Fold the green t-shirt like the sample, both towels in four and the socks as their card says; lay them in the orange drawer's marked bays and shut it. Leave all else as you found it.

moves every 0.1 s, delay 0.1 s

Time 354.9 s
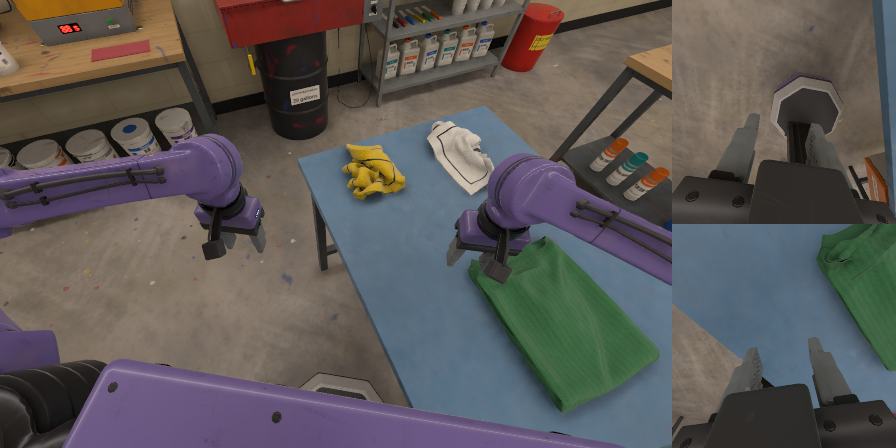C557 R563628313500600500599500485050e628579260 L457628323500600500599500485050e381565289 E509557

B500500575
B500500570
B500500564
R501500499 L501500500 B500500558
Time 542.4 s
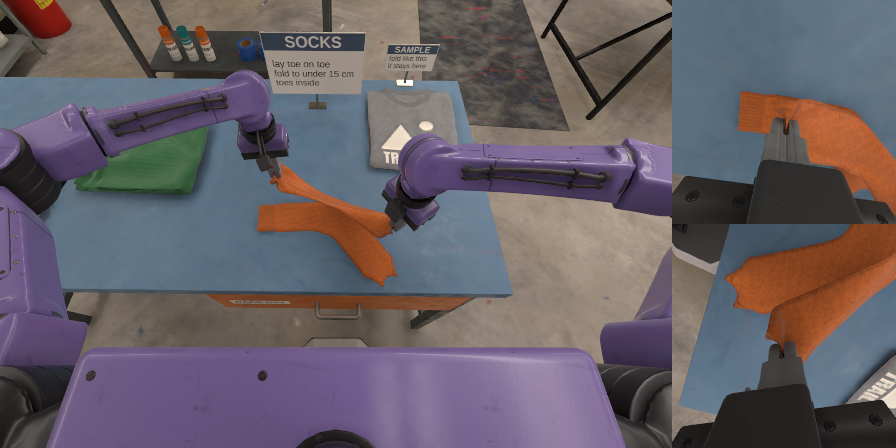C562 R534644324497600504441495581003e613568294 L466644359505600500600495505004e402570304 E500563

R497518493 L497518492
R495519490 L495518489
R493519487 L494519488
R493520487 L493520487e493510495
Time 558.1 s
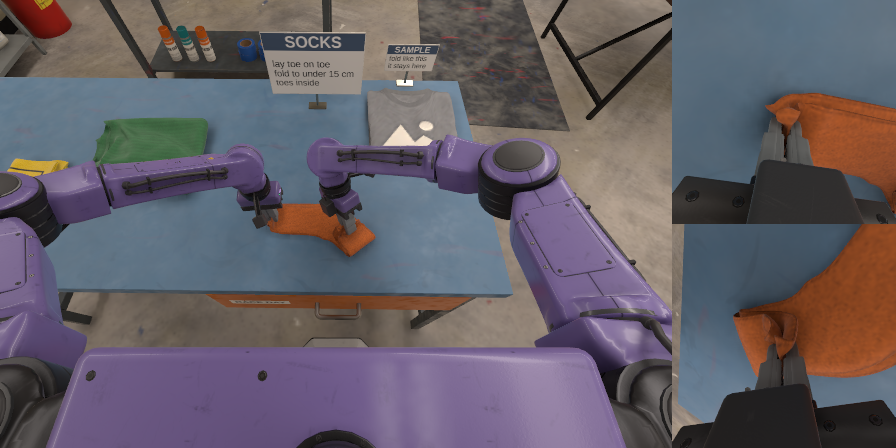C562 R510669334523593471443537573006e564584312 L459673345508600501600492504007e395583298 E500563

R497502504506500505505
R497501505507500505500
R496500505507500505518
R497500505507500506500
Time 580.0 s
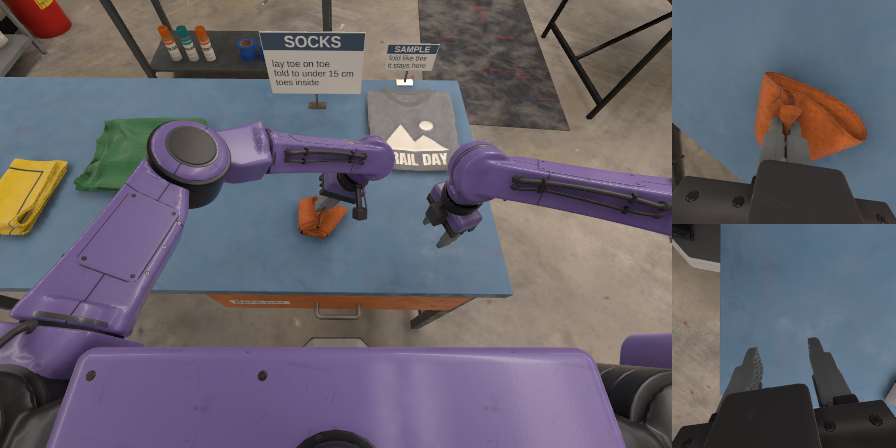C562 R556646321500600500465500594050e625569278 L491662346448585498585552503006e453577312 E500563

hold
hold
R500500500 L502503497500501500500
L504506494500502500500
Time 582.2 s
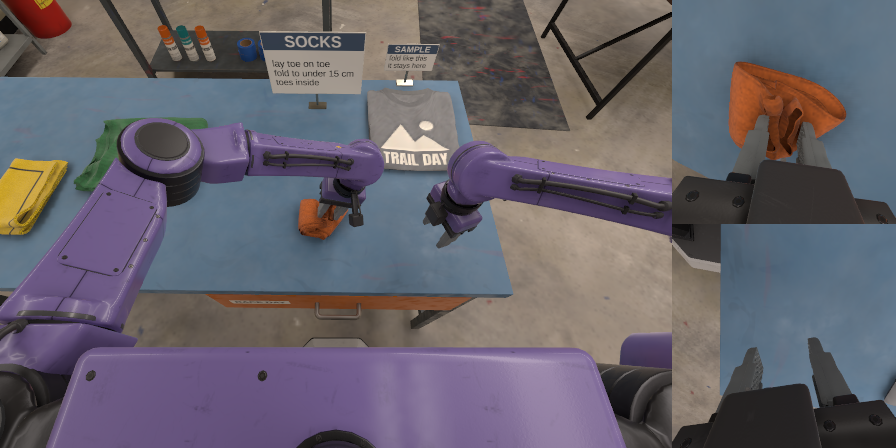C562 R556646321500600500465500594050e625569278 L496665343468595500595532500032e444577314 E500563

L514500500500500492500
L513499500500500492505
L511492498500500492500
L508485496500500491503
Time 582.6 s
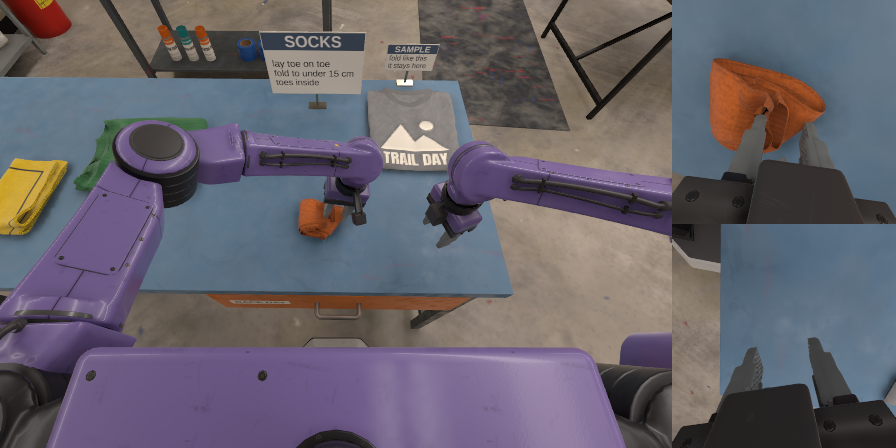C562 R556646321500600500465500594050e625569278 L501665343478597500597522500037e443578314 E500563

L506479494500500492500e483491501
L504478493500500492503e480490500
L495478490500504493500e473491499
L485478487500509493504
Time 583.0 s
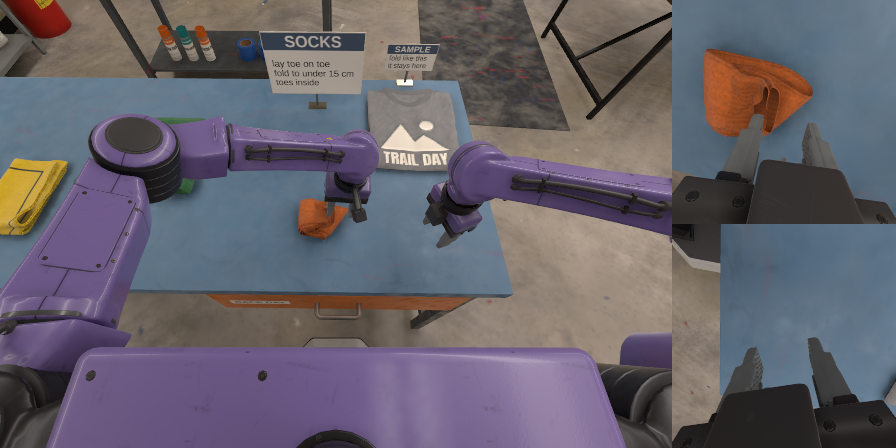C562 R556646321500600500465500594050e625569278 L504659342487599500599513500043e437575314 E500563

L477480484499513494500
L474479483499514495503
L473480483499515495500e459492490
L475481483499514495500e462494488
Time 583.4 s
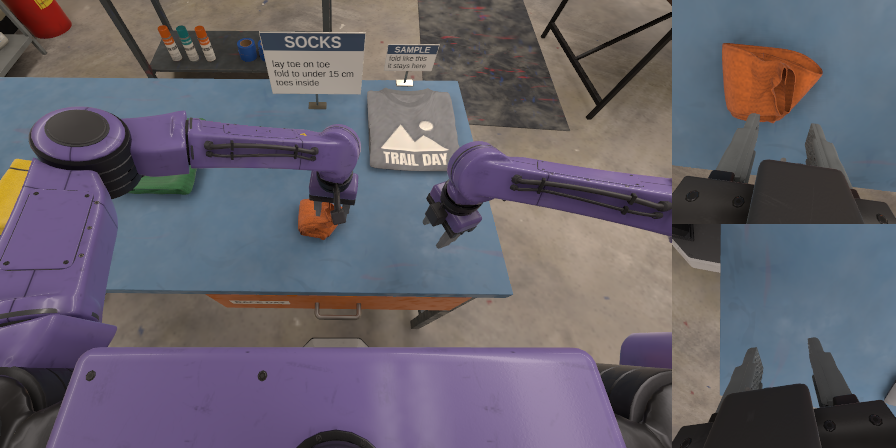C562 R556646321500600500465500594050e625569278 L497652337495600501599505487050e424571313 E500563

L483487488499510497500e473498491
hold
hold
L500500500
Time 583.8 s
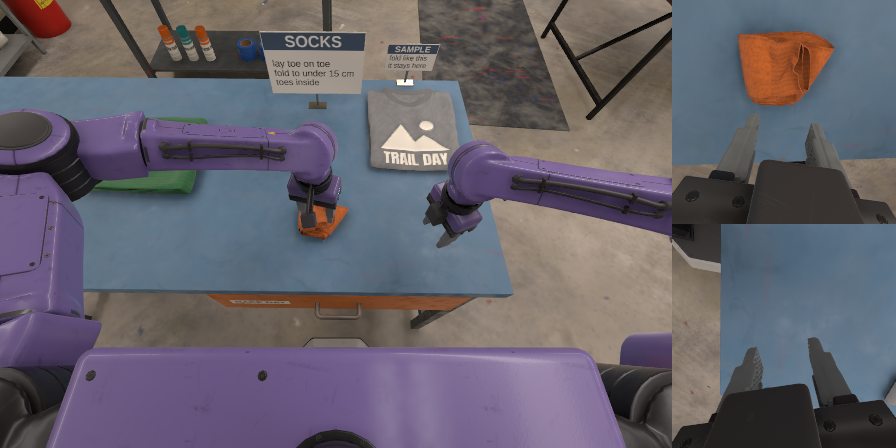C562 R556646321500600500465500594050e625569278 L491646332500600501597500475050e413569310 E500563

hold
hold
hold
L499500500
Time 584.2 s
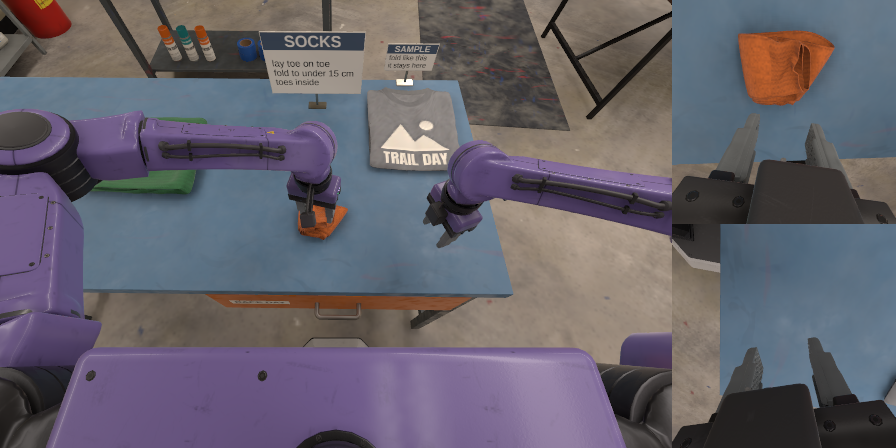C562 R556646321500600500465500594050e625569278 L491646332500600500597500475050e413569309 E500563

L499500500
hold
L499500500
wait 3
L493508507499496494500
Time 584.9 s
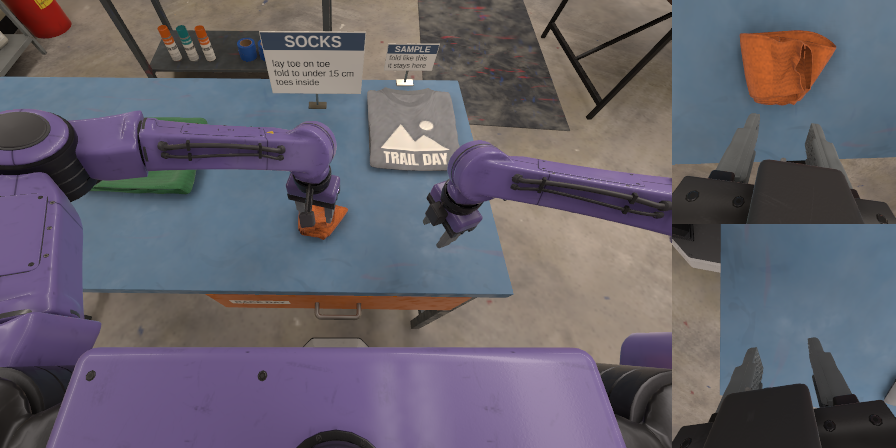C562 R556646321500600500465500594050e625569278 L490646332500600500597500475050e413569309 E500563

L486516514498492489500
L480523519498488485500
L478524521498487484503
L479523521498487483500
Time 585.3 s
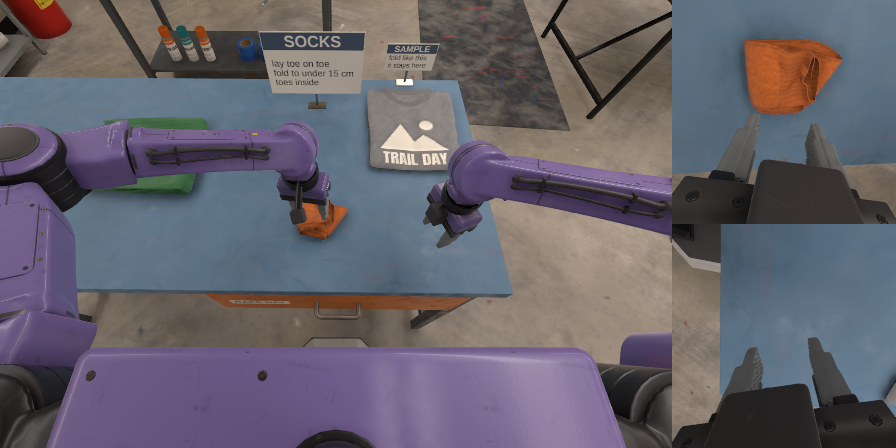C562 R556646321500600500465500594050e625569278 L487651336510600499598490482050e406573306 E500563

L481523520498488484500e474523480
L488522513499492489500e485522486
L495523506
L501523501
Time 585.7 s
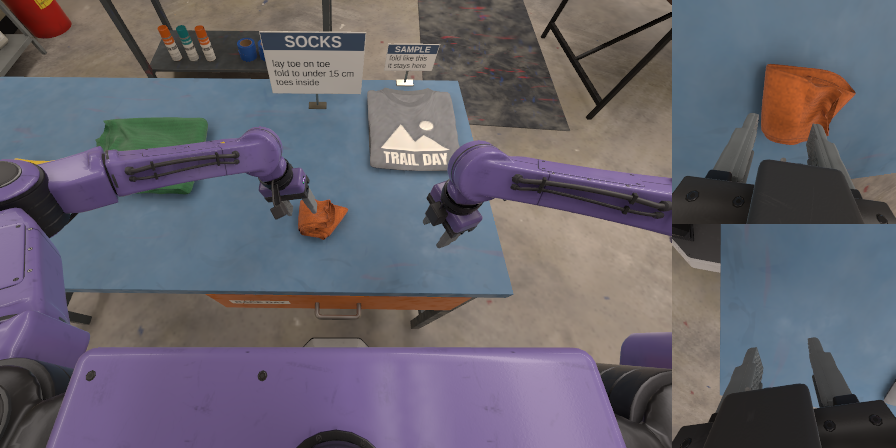C562 R556646321500600500465500594050e625569278 L480659343528596499596472496053e398581300 E500563

L503522500
L503518500
L503514500
L503510499
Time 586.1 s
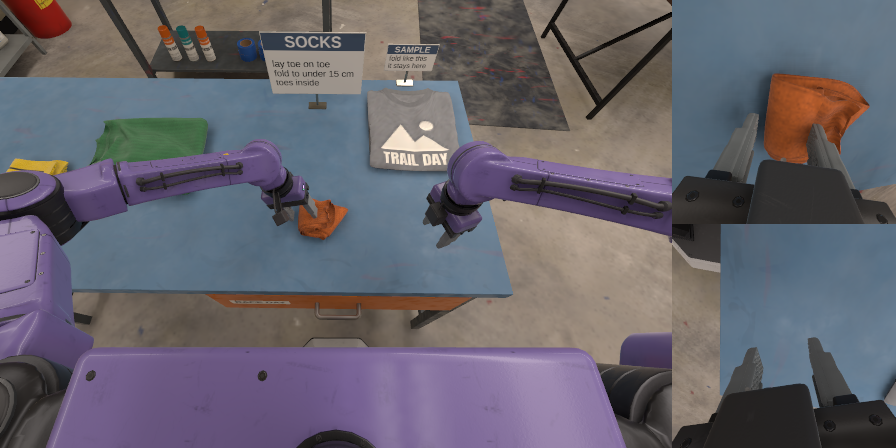C562 R556646321500600500465500594050e625569278 L481667343529596499596471497053e399585300 E500563

L502509499
L502506500
hold
L501501500
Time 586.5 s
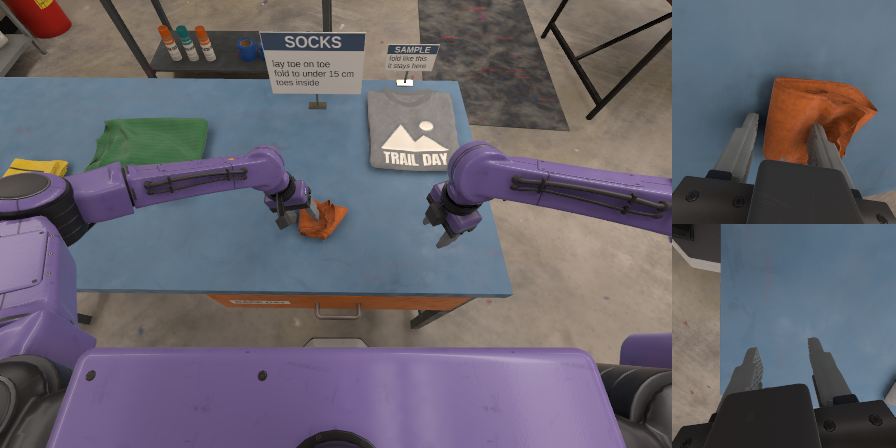C562 R556646321500600500465500594050e625569278 L482670343529596499596471497053e400587301 E500563

hold
hold
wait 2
L501501500500500500493
L502501500500500500488
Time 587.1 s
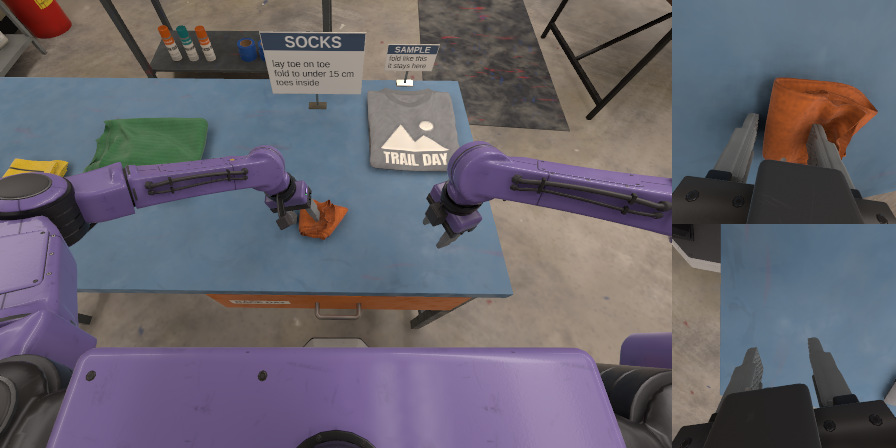C562 R556646321500600500465500594050e625569278 L482670343529596499596471497051e401587301 E500563

hold
L502502500500500500493
hold
L502502500500500500494
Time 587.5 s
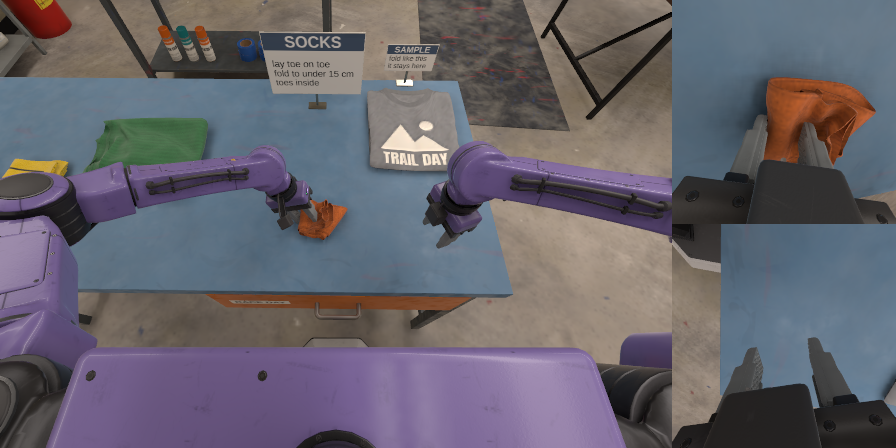C562 R556646321500600500465500594050e625569278 L483670343530595499595470497035e401587301 E500563

L502502500
L502503500500500501493
L502503500
L501504500500500501494
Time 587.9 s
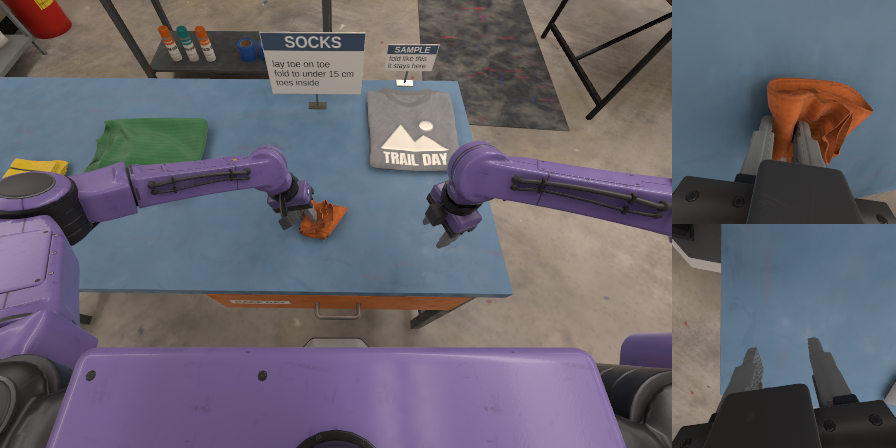C562 R556646321500600500465500594050e625569279 L483670343530595499595470497024e401587302 E500563

L501504500
L501504500
L501504500500500500490
L501504500500500500490
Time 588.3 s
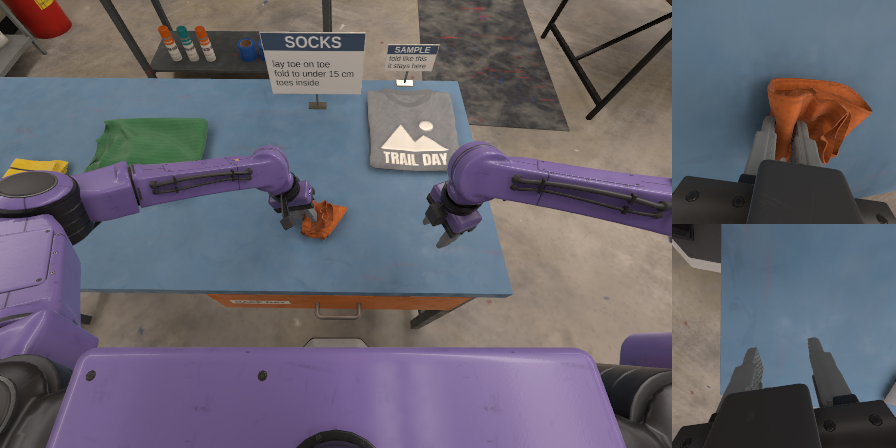C562 R556646321500600500465500594050e625569279 L484670343530595499595470497014e402587302 E500563

L500505500499500501493
L500505500499500501493
L500505500499500501494
L500505500500500501494
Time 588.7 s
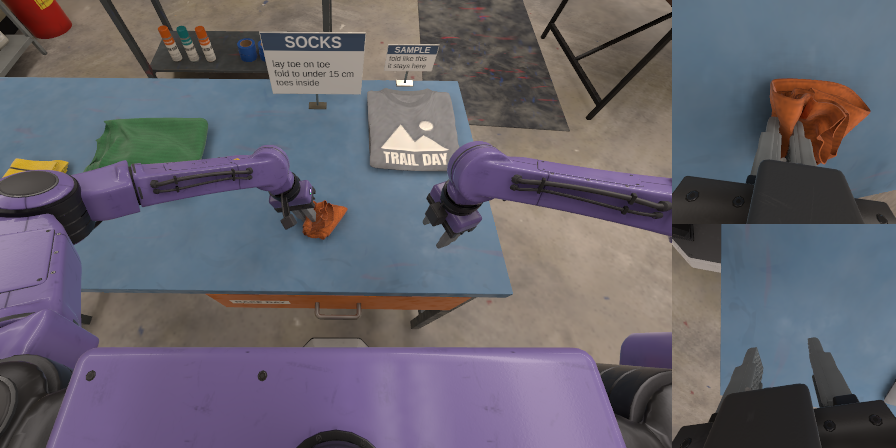C562 R556646321500600500465500594050e625569279 L484670343530595499595470497011e402587302 E500563

L499505500500500501494
hold
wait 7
L498497499e497501498
L496489498
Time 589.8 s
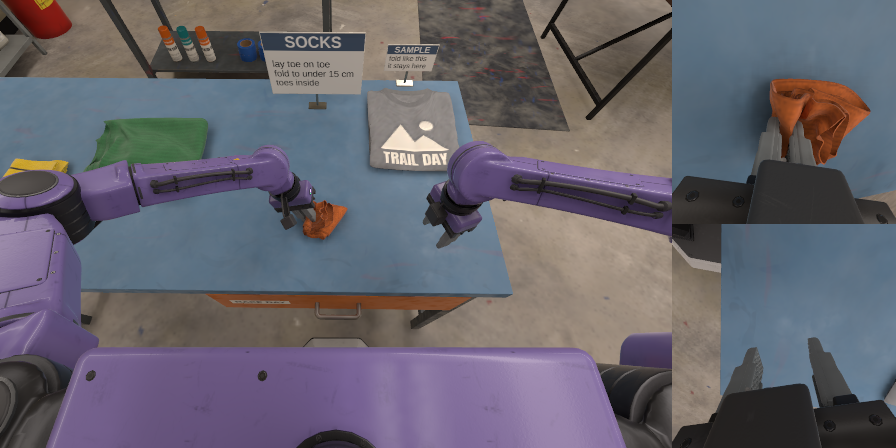C562 R556646321500600500465500594050e625569279 L484670343530595499595470497011e402587302 E500563

L495482498
L494477498499500499500
L492472495499500495500
L489468492499500491500
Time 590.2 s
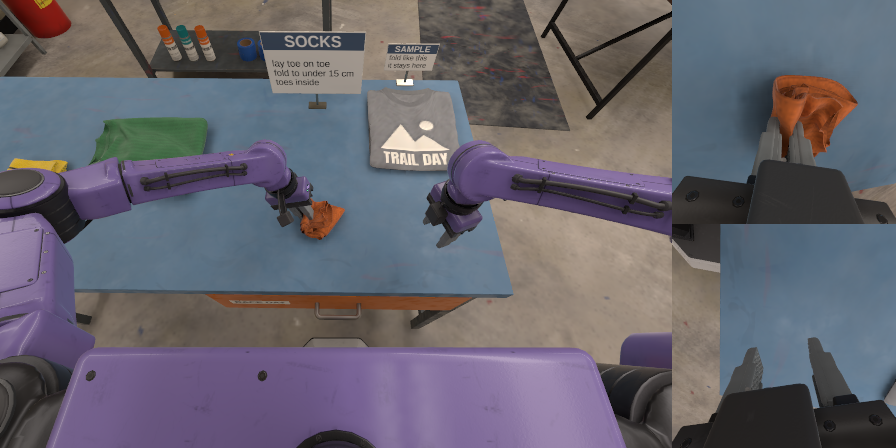C562 R556646320500600500465500594050e625569278 L483665342529596499596471497011e400584301 E500563

L487465491500500488500e469493476
L486464491500500486500e469495473
L486465490499500486500e471496472
L488467491499500487500
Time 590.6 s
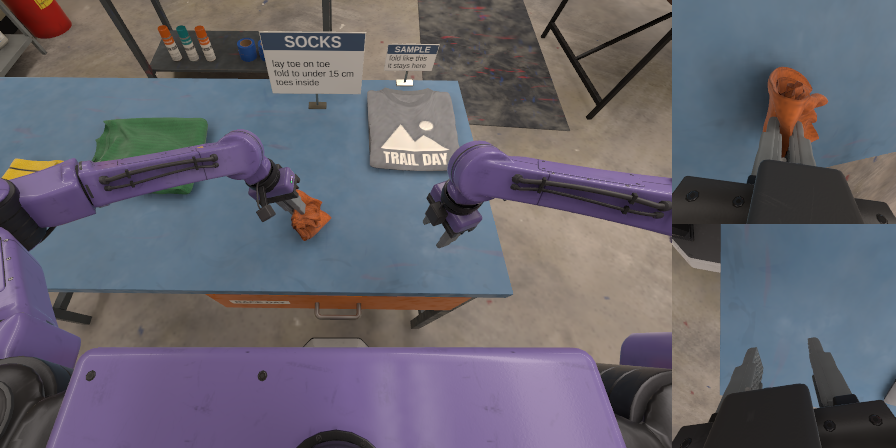C562 R556646321500600500465500594050e625569278 L479653340541591499591459497011e390581294 E500563

L492476494499500491500
L496488497500500495500
hold
hold
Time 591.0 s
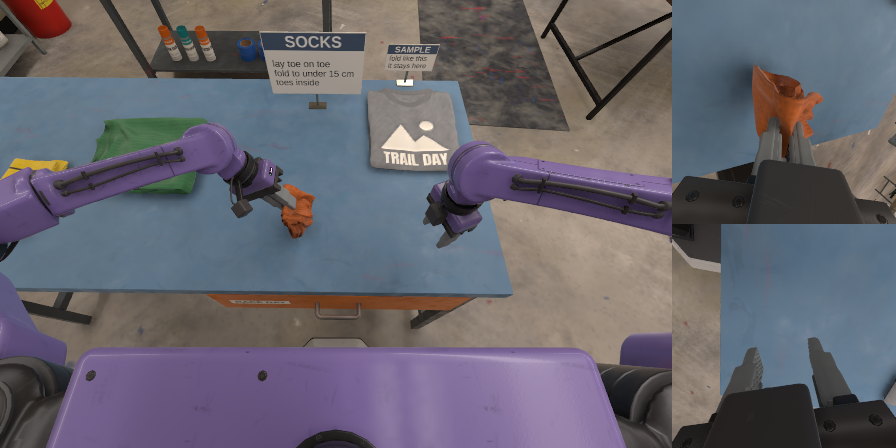C562 R556646321500600500465500594050e625569278 L475644337552586499586448497011e383579287 E500563

hold
L500500500
hold
L501500500
hold
